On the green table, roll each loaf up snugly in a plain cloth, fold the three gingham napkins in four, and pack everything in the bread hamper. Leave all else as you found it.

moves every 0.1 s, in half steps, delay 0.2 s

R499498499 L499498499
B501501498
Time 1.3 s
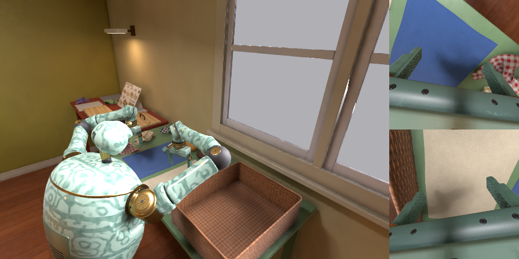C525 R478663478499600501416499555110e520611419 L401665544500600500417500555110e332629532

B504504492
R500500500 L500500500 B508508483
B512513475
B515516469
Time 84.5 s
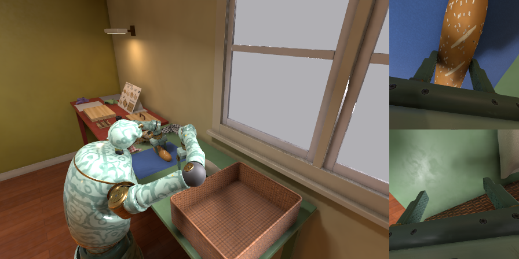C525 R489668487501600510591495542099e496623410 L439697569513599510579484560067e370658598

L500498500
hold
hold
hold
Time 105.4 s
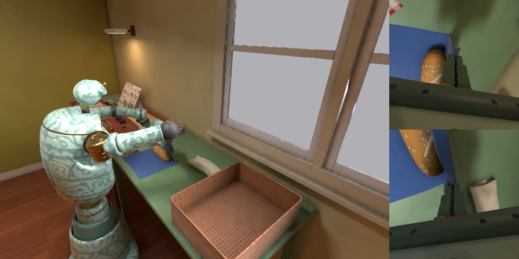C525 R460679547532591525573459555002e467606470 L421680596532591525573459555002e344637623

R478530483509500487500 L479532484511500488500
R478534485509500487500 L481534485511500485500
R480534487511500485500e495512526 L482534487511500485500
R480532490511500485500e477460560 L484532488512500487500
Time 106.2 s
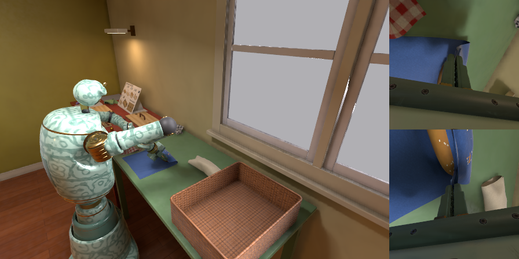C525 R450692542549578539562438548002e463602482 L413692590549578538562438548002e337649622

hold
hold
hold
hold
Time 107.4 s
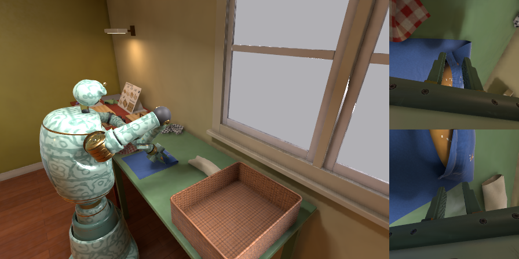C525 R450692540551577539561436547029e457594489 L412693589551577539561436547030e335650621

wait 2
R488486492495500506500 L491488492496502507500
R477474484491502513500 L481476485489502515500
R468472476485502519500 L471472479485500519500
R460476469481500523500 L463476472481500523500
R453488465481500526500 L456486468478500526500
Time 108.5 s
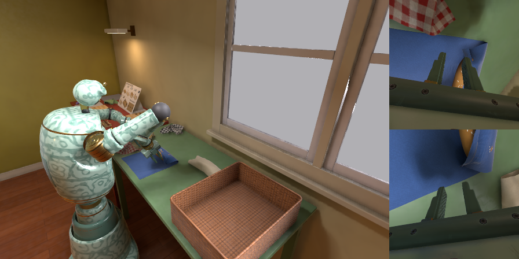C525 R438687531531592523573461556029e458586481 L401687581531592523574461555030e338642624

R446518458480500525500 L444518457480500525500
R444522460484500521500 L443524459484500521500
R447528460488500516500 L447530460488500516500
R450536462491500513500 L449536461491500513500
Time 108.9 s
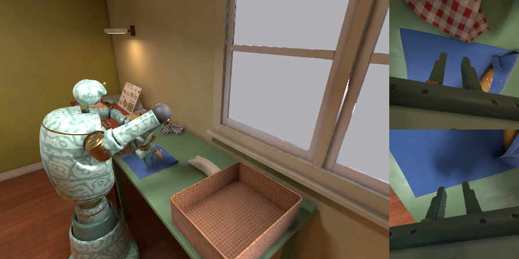C525 R427690523512599509579484560029e459588480 L389691572512599509579485559027e337641624

R456540465493500510500e504538522 L453540465493500510500
R465534473495500506500 L465534473496500507500
R475524483496500504500 L477524481496500504500
R487512491 L487512491497500503500
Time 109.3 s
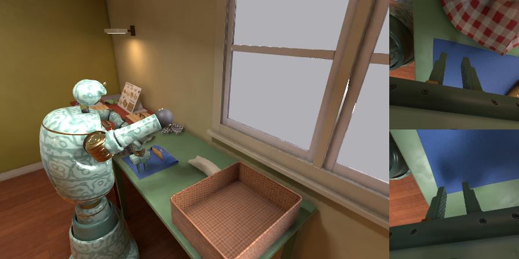C525 R416698514502600502580497560029e461596483 L378699564502600502580497560027e336646623

hold
hold
hold
hold
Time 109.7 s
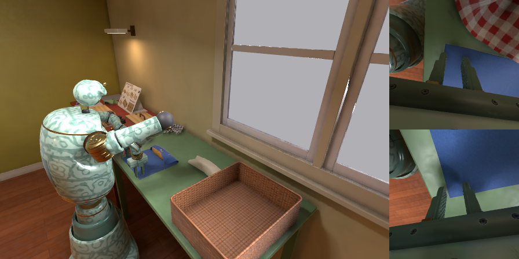C525 R413701512500600500580500560029e461600485 L375702562500600500580500560027e335648622

hold
L501500501
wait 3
R500500500 L497502497
R500504500 L490504496
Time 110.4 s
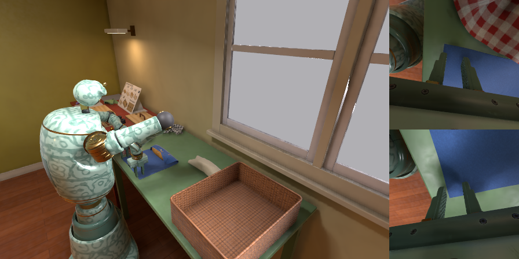C525 R413701512500600500580500560029e461600485 L375702562500600500580500560027e335648622

R500508500 L490506496
R500506500 L496506499
R500504500 L499504499
R500504500 L499504499
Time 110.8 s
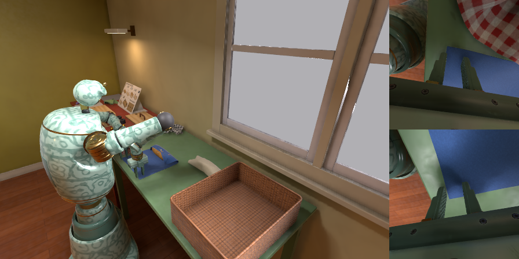C525 R413702512500600500580500560029e461600486 L374703561500600500580500560027e334649622

R500504500 L499504499
L500504500
R499504499 L500504500
hold
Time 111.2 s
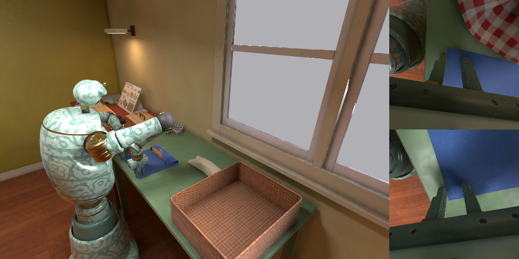C525 R413703512500600500580500561029e461601486 L374704561500600500580500560027e334650622

R500502500
R500502500500500500497
hold
hold
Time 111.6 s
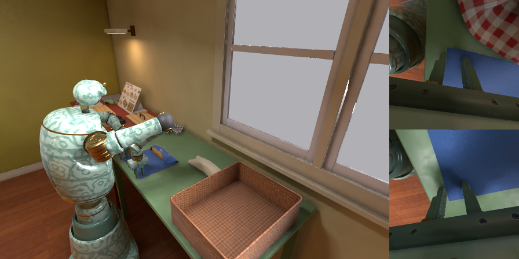C525 R413704512500600500580500560028e461602486 L374704561500600500580500560027e334650622

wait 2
R503502500500500500495 L500504500500500500495
R504502501 L501504501
R504502501500500500496 L503504503500500500490
R504504504 L504504504500500500495
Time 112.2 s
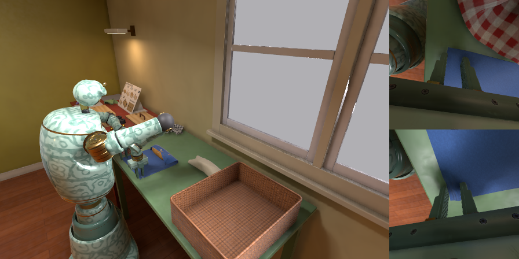C525 R413704512500600500580500561022e461602486 L374704561500600500580500560022e334650622

R504504504500500500494 L506504505500500500497
R506504503 L506504505
R506504503500500500497 L504504504501500499496
R506504503 L504504504
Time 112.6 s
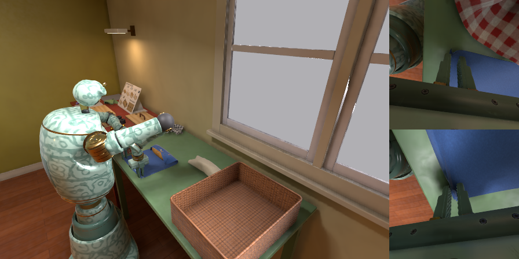C525 R414704513500600500580500561012e461602486 L375704562500600499580501560013e334650622

R506504503500500500497 L504504504500500500497
R506502503 L506502505
R507504504 L506504505501498501495
L504504504
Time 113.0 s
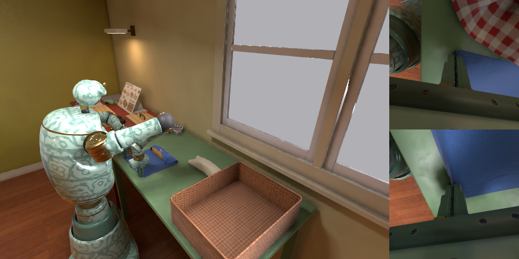C525 R415704513500600500579500561003e462602485 L375704562500600499580500560002e334650622

R506504503 L503504506501500499500
hold
hold
hold
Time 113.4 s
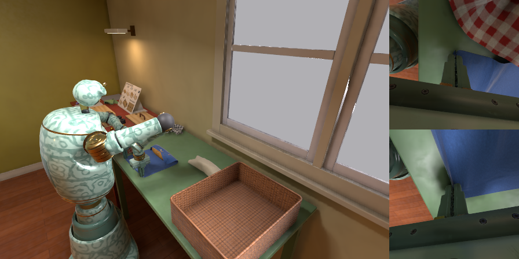C525 R415704514500600500579500561003e462601485 L376704563500600500580500560001e334649622

R501488501e505500488 L501488501500500503500
R503472503499502501500e509494476 L501472501
R506458503497502503500e504482471 L503454500500500503500
R506448503496500502500 L503446500497498503500
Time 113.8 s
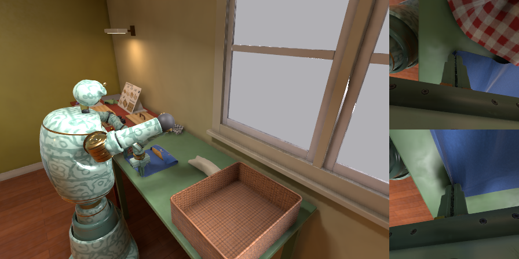C525 R416702514500600500580500561003e462601484 L376702563499600499580501560001e334649623

R507444507497500503500 L504442501497498503500
R510448509497500503500 L506444505499500504500
R515450511497500503500 L512444508497500506500
R516450512496500504500 L515446511496500504500
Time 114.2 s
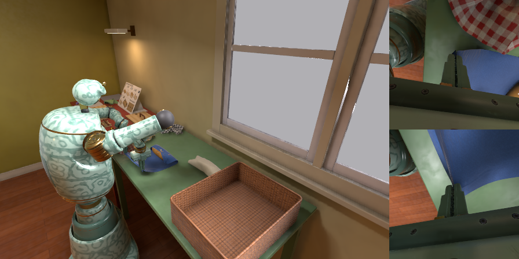C525 R417691516497600498580503560003e462595478 L377691564498600498579503561001e337640624

R519450515496500504500 L519448515496500504500
R522454517496500504500 L522450517496500504500
R523456519496500504500 L525452517496500504500e509470502
R526458519 L526456519497500506500e513474501
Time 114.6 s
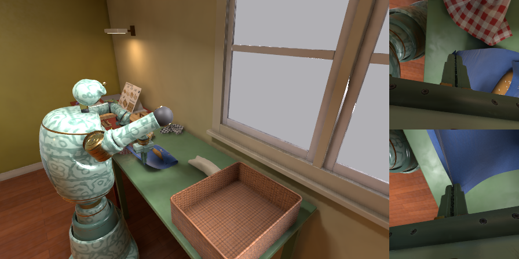C525 R421680519494600496580507560003e462589472 L381679566494600496579507560001e339630626

R528460520497500503500 L529458521499500504500
R529462521496500504500 L531458523497500503500
R531466523496502504500 L529462524497500503500
R532468524497500503500 L532464527497500503500
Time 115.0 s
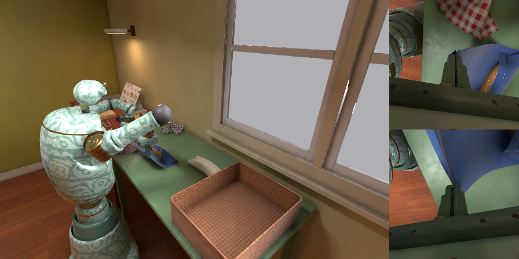C525 R427671523491599493579511560003e461585469 L387669571491599494579511560001e341623626

R534470525497500503500 L537468528497500503500
R535472527497500503500 L538470530497500506500
R538478527497500503500 L540476531
R539482528496500502500 L540482531497500503500
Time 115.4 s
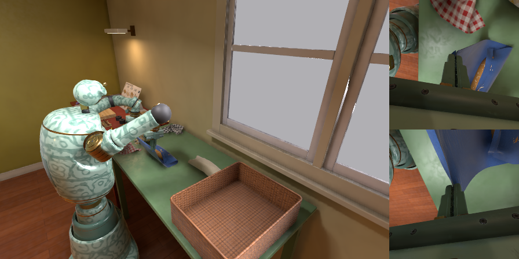C525 R434664528488599491579515559003e460584469 L394662577488599491579515560001e343618626

R541488529496500502500 L541486532497500503500
R540492531 L542490534
R541494529499500501500 L542494534499500501500
R542494531 L544494535e528506487
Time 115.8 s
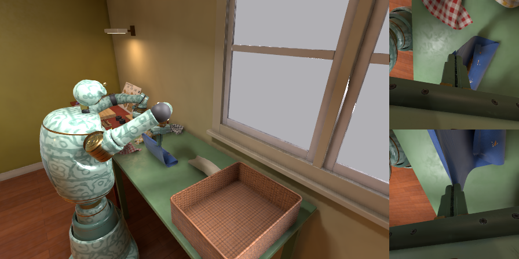C525 R443660535486598488578518559003e459584472 L404658584485598489578519559001e348615624

R542496531499500501500 L542496534499500501500
R540498531 L541498532
R541500529 L542500534
R542502531500500500500 L544502535501500501500
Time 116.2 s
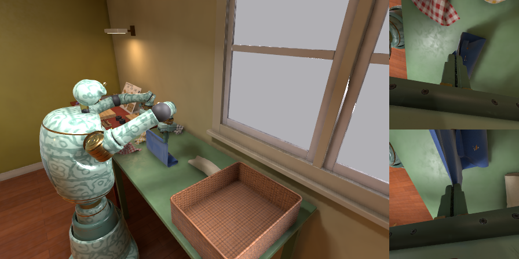C525 R452659542484598487578520559003e458586478 L413657591484598487578521559001e354615622

R541508529 L544508535
R541514529 L544516535
R538520530 L541522532
R537522528 L538526530
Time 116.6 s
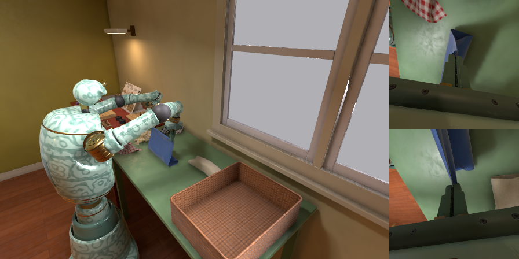C525 R461661549483598487578521559003e457590486 L423658599482598487578522559001e361615617

R536526525 L537530528
R535530524 L537534528
R532534524501500496500 L535538527503500497500
R529536521503500494500 L531540526504500496500
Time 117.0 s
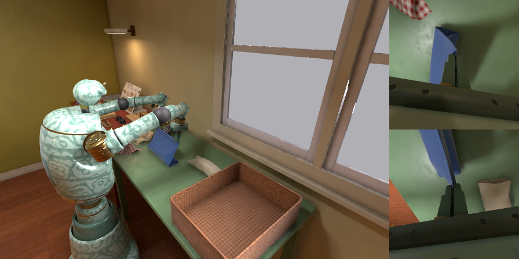C525 R469666555483598487578521559003e455597494 L432664605483598487578522559001e368619612

R528540520503500494500 L528542523504500496500
R525542517503500494500 L525546520504500496500
R521544516503500494500 L523550519505500494500
R518546513504500496500 L518552516505500494500
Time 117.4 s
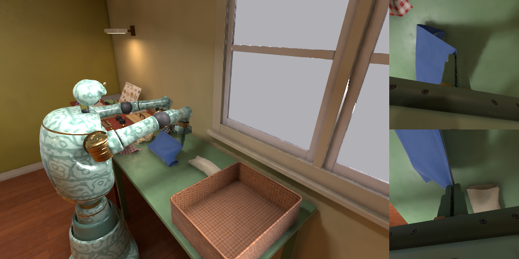C525 R476674560486598489579518559003e453605501 L439673610485598488578519559001e375624606

R510548507505500494500 L510554509507500495500
R503550503504500493500 L504556504505500494500
R503550500504500493500 L501558501507500493500
R499550499505498494500 L499556501507500493500
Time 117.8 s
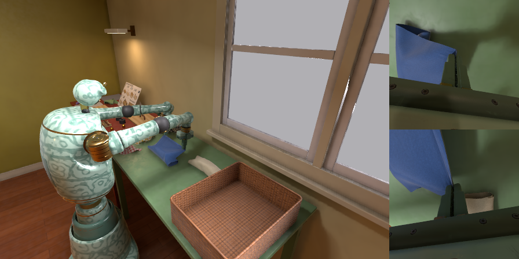C525 R479685562489599492579514559003e452614504 L442685613488599492579514560001e378630602

R496550496505500494500 L496554499505500494500
R493550493504500493500 L493550496505500494500
R491540492504500493500 L491538495504500496500
R491526492 L491524495503500497500
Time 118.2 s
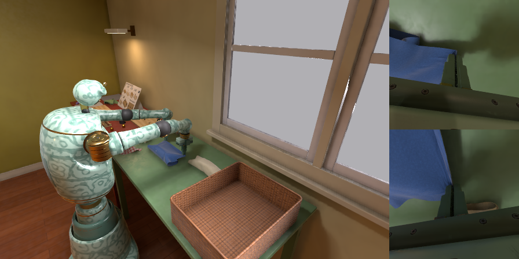C525 R478696562493600495580508560003e454618502 L442697613493600495579508560001e375637603

R494512495501500499500
L497502500501500499500
hold
hold
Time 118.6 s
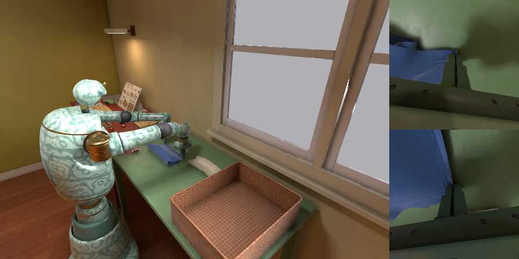C525 R477701561496600496580505560003e455620500 L441702612495600497580506560001e372641605

R501498499500500500507 L499498499500500500510
L500498500500500500508
hold
hold
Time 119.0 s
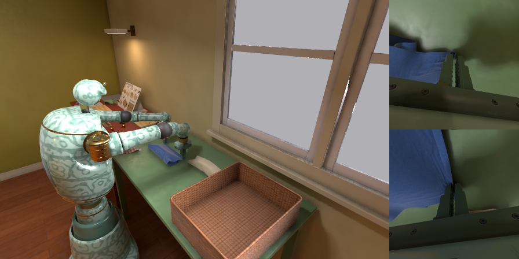C525 R477701561496600497580505560009e455620500 L441702612496600497580505560010e371641605

R500498500500500500509 L500498500500500500510
hold
hold
R499498501 L500498500
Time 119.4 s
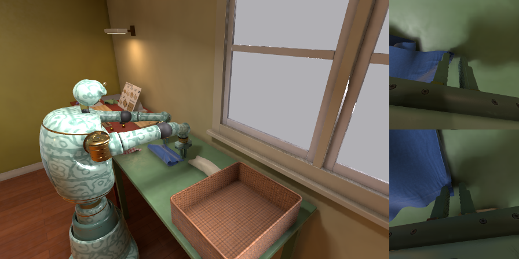C525 R477701561496600496580505560018e455620500 L441702612496600497579505560019e371641605

R499498501500500500509 L500498500500500500509
R500498500
L500498500
R500498500
hold
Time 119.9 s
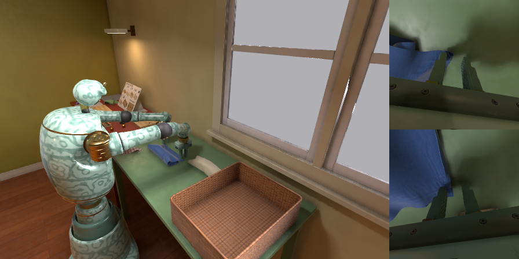C525 R477701561496600496580506560027e455620500 L441702613495600497579505560028e372641605

hold
R503482503500500500503 L506480503500500500503
R506460505501500499506 L509460505500500500515
R507440501 L508442497500500497500
R502432491501500499500 L504436484497500494515
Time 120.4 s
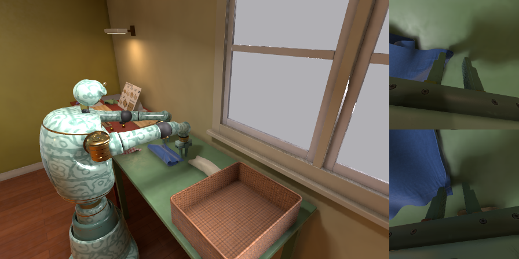C525 R478699562496600497580505560033e455619501 L442699613495600497579506560042e372640605

R499432475503500497500 L501438466497500492500
R498438458503500497500 L498448449495500490514
R499444448503498497500 L497458435495500490500
R497452441503498497500 L494468429494500492511
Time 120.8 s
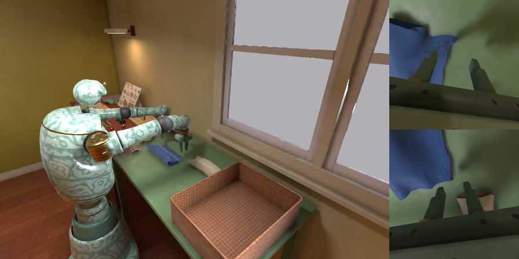C525 R479685559498600498580502560033e458609496 L443686608500600495580503560070e371635608

R496462434501500499500 L493482431494500492500
R493470428 L491492432493500490506
R493476425 L490498437493500493500
R491480424 L490500440491500495507
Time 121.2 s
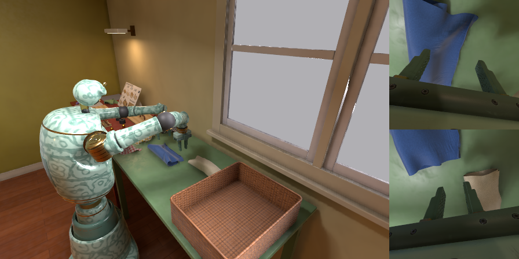C525 R478675546501600500579499561033e462598480 L442680594507599492580499560089e367635611

R492484422 L492502444491500495500
R491486421e505490423 L489504449493500493505
R490490423e508508418 L488506454494500495500
R488492424e505514418 L488506457494500495503
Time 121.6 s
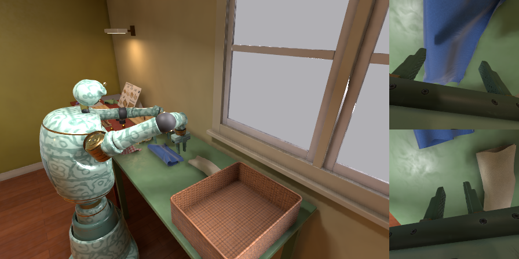C525 R476671529501600501579499561033e465592464 L440681581512598486580499561101e365637612

R490496440 L491504465496500496500
R494500459 L493504478497500497500
R496500480
hold
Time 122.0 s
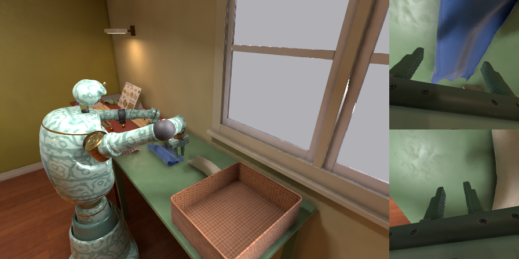C525 R475670515501600501579499561033e465594447 L438682573516597483579498561104e364640612

hold
L499500499
L499502499
L500510497
L501522496500500500497
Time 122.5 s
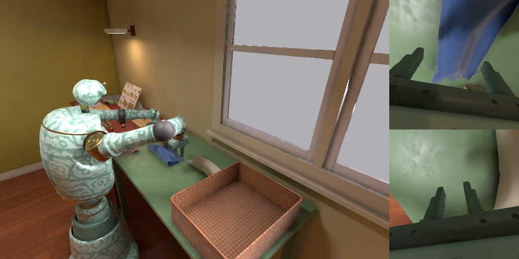C525 R474670514500600500579500561033e465594445 L437682572516597482579498561104e364640612

L504532493
L505538491
L505542491
L505542491499500499500
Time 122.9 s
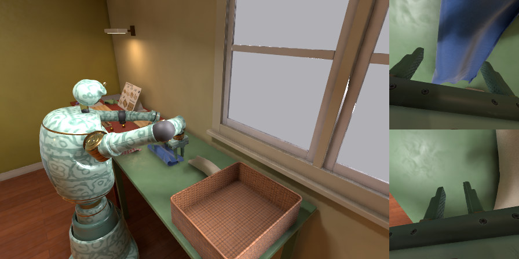C525 R474670514500600500579500561033e465594445 L438687571516597482580498561104e364643611

L505544491
L505540491
L504532493
L501522496
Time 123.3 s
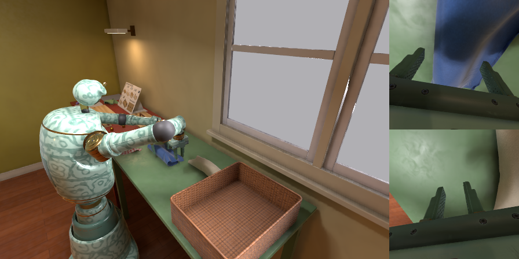C525 R474670514500600500579500561033e465594445 L439696569516597481580499561101e364649608

L500510497
hold
hold
hold
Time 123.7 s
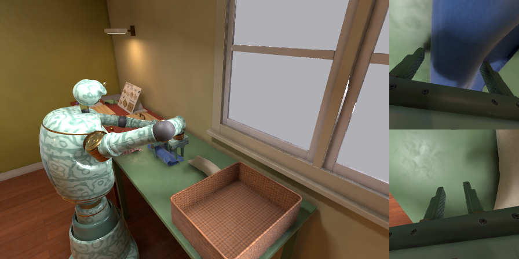C525 R474670514500600500579500561033e465594445 L440701568516597481580498561101e364652606

L499498501500500500497
L500498500500500500496
L500500500
L499500499500500500497
hold
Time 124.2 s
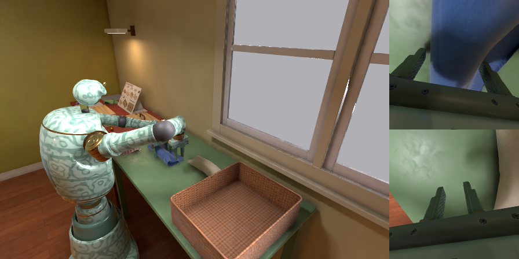C525 R474670514500600500579500561033e465594445 L440701568516597481579498561097e364652606

L500498500500500500497
L500498500
L499498499500500500497
hold
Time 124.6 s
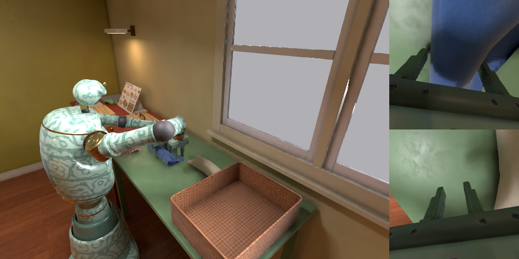C525 R474670514500600500579500561033e465594445 L440701568516597481579499561091e364652606

L500500500500500500497
hold
L500498500500500500497
hold
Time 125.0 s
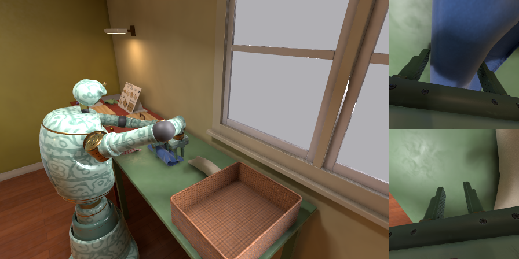C525 R474670514500600500579500561033e465594445 L440701568516597481579499561085e364652606

L497500500500500500497
hold
L499500499501500499497
hold
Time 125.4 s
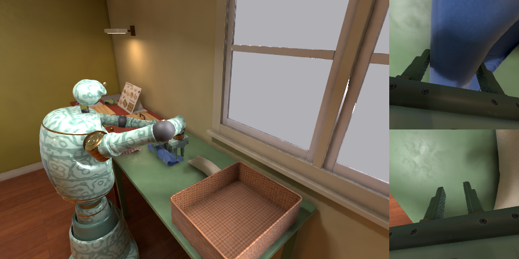C525 R474670514500600500579500561033e465594445 L440701568516597481579499561079e364652606

L500498500500500500497
L500498500
L500498500500500500497
hold
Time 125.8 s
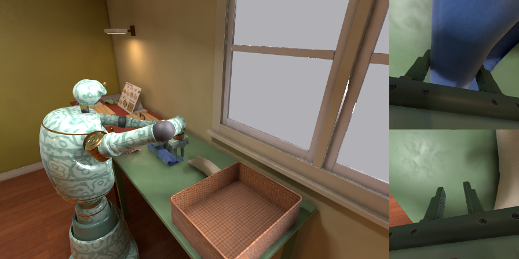C525 R474670514500600500579500561033e465594445 L440702568516597482579498561073e364652606

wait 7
L500488500
L500478500
L501468501
L503460503
